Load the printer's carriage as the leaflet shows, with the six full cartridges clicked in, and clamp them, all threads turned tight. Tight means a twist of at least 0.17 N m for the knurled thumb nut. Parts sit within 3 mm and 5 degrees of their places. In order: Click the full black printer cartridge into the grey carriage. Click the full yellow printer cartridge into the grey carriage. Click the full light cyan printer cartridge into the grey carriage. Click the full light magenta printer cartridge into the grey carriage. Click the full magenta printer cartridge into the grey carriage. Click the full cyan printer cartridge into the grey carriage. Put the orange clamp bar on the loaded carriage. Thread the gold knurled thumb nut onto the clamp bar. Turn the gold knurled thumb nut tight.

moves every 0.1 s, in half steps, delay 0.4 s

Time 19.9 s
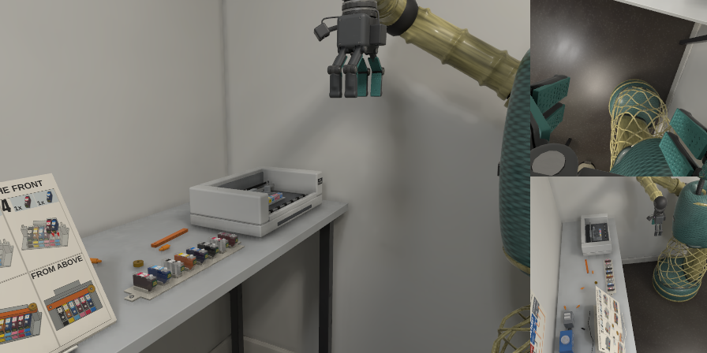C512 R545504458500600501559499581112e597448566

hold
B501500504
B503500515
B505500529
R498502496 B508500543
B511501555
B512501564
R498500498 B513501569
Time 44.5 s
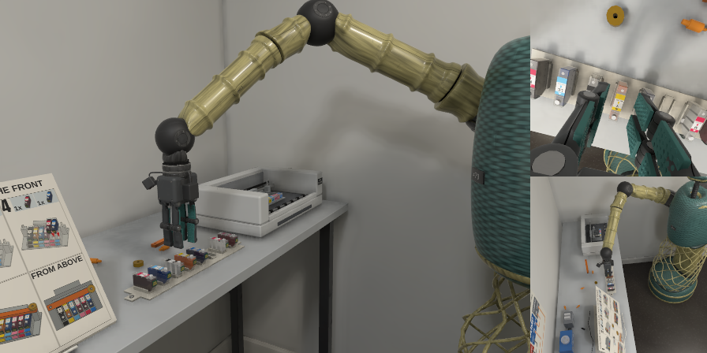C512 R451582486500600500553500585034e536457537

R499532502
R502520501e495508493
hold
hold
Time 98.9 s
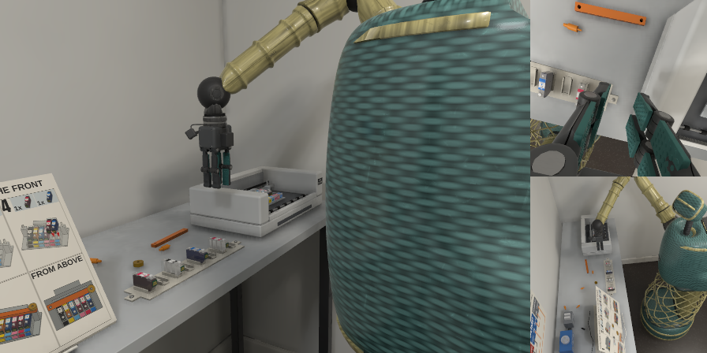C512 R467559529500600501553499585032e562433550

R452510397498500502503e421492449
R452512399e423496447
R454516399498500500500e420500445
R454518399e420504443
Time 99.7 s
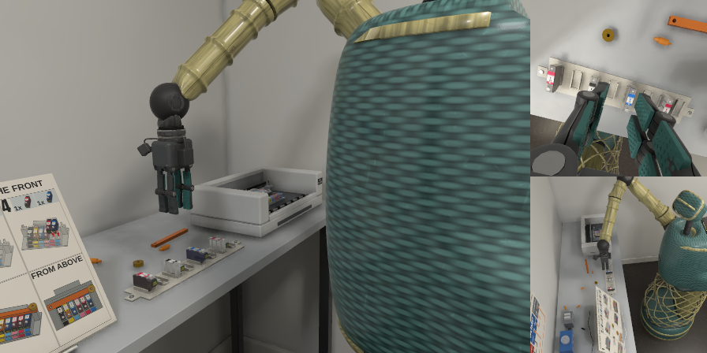C512 R446564484501600501554499584035e527428527

R470554434e433528452
R482556461e450528467
R491550489e469524484
R500530502498500502500e486514497
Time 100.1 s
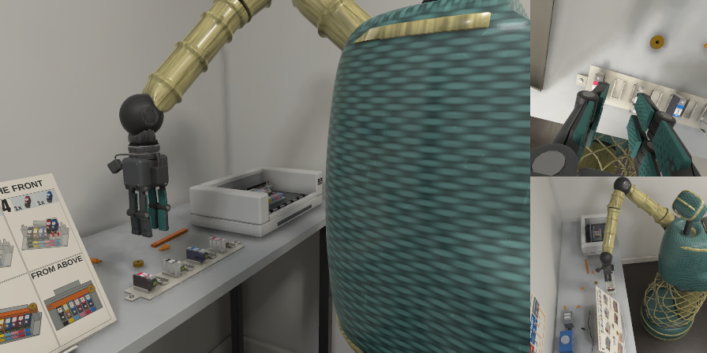C512 R437572464501600501554499584035e510432513

R502510502
hold
hold
R498518500500500500492
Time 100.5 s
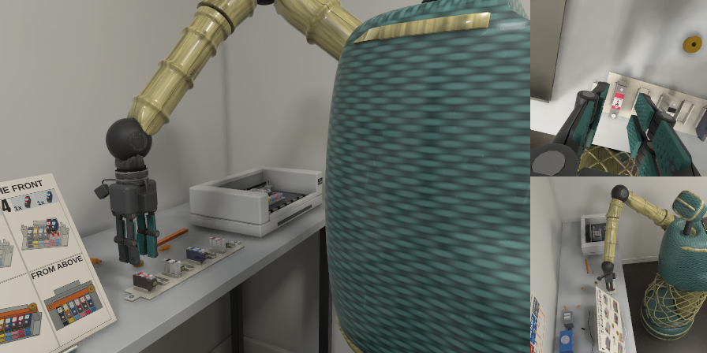C512 R434582459500600501553499585035e502437508

R500538500500500500488
R500544500
R500536500e481516491
R500520500e490508493
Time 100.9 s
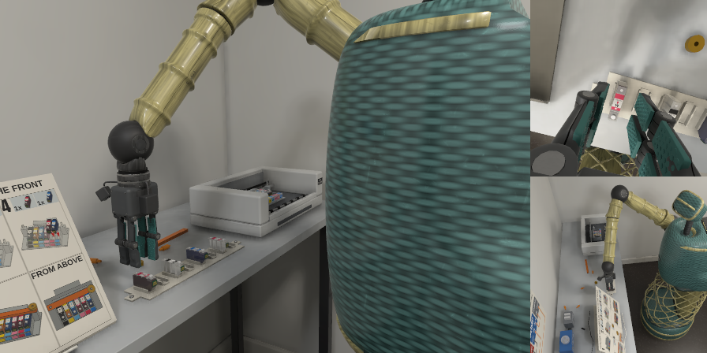C512 R434583459500600500553500584035e501438508

Re496502496
R500500500
R500500500500500500477
hold
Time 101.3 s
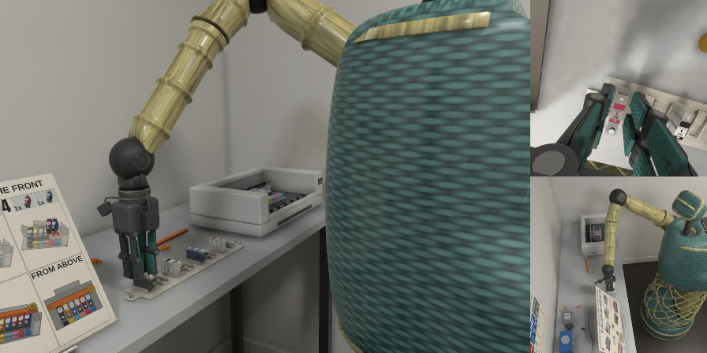C512 R434591459500600500553500585023e497442506

hold
hold
hold
hold
R502476500
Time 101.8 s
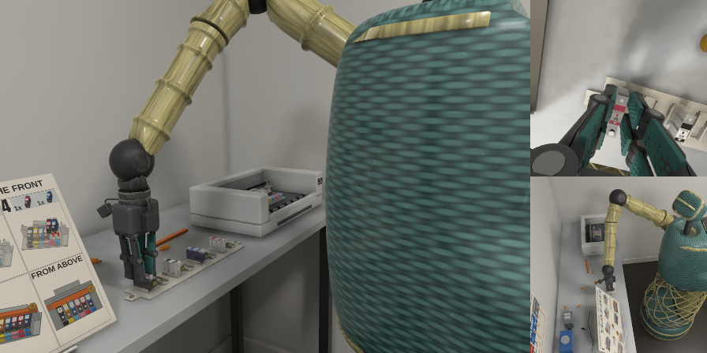C512 R434591459500600500553500585014e497442506

R502452500e527476510
R502428506e541464516
R509420515e552462525
R519422541e567462544
R532434570e576468559
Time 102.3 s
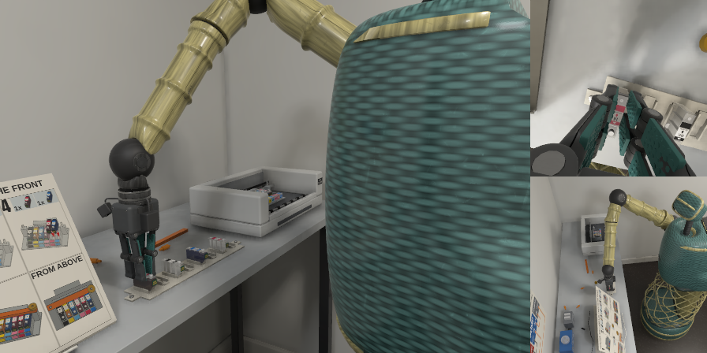C512 R434588459500600500553500585014e500439508

R539446588e582476567
R544458593e582484565
R544466595e582488563
R544470597e582492561
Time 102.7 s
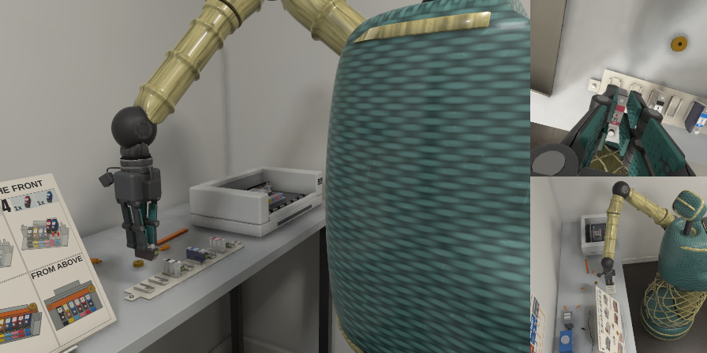C512 R437571465499600500553500585014e514431516

R544474599e582498557
R546480599e582502555
R546482601e581504553
R546482601e581506549
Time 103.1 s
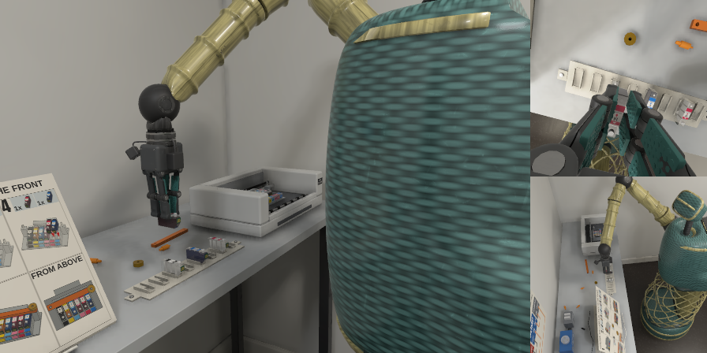C512 R447562486499600500553501585014e532428530

R546484599e581510545
R546486601e581514543
R546488601e579516541
R544488601e578518537
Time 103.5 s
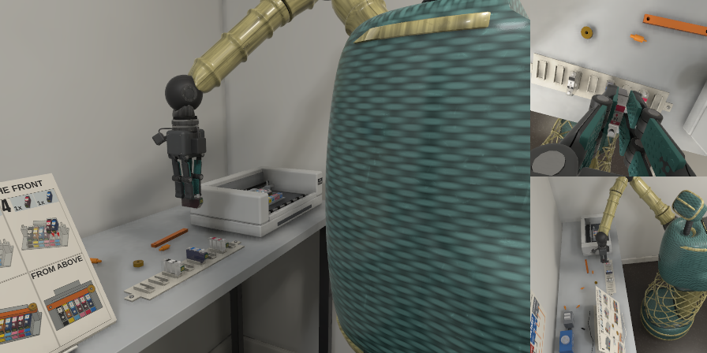C512 R457558507500600499553501585014e550429543

R544492601e576522533
R546494601e572524532
R546494601e572524530
R546496603e568526526
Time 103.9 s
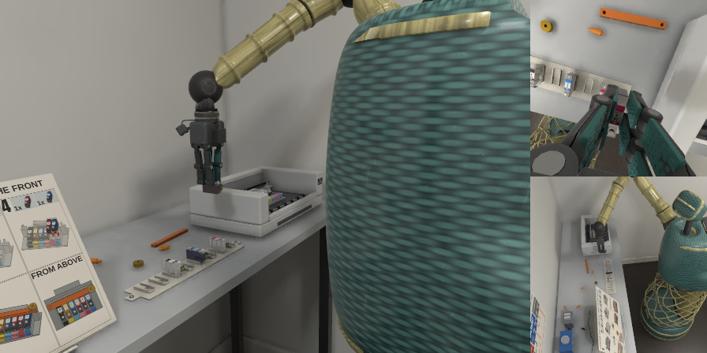C512 R467555529500600499553501585014e569433552

R546498603e563528522
R546498603e561528520
R546502601e555530521
R546506601e551532519
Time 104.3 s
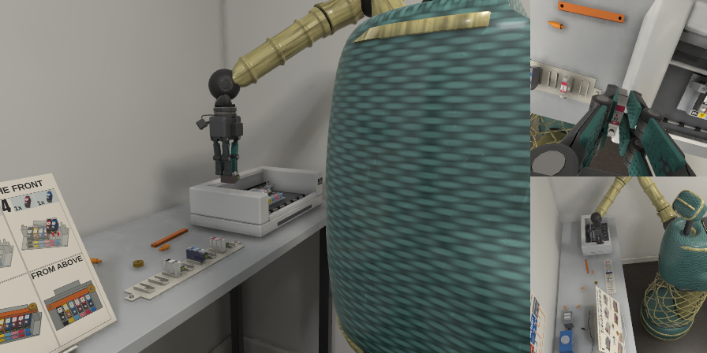C512 R477553551500600499553501585014e585439559

R544508601e547532517
R544512601e541532518
R546518601e535534518
R544528593e529536516
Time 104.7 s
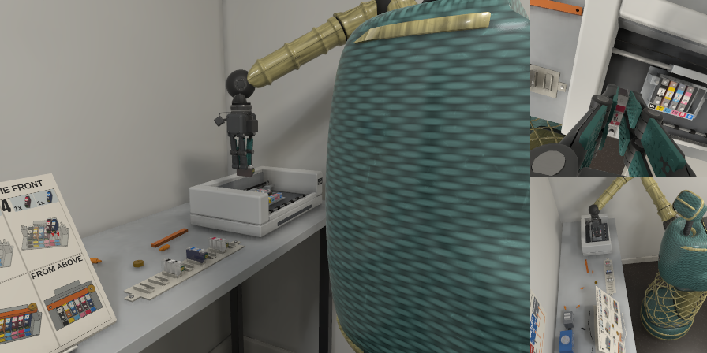C512 R487554573500600499553501585014e598446564

R533542574e515534515
R521554551e501530516
R509554523e493522512
R502544506e491514509
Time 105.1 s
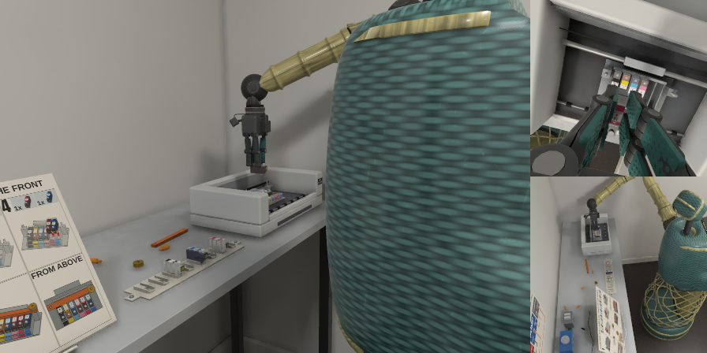C512 R498557594500600499553501585014e606455568

R500524498
hold
hold
R500500498
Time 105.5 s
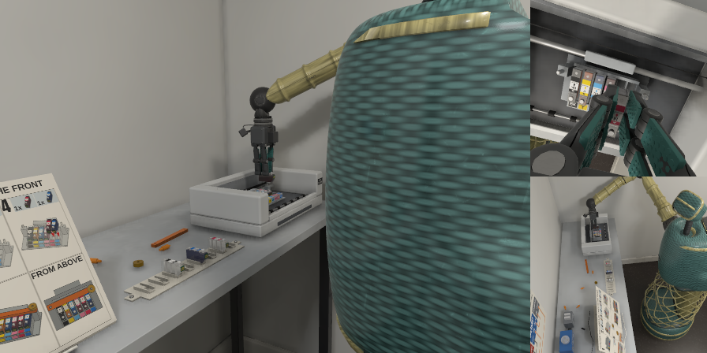C512 R502568604500600499553500585014e605460571

R498504498
R498508498
R500510498502500502500
R500510498
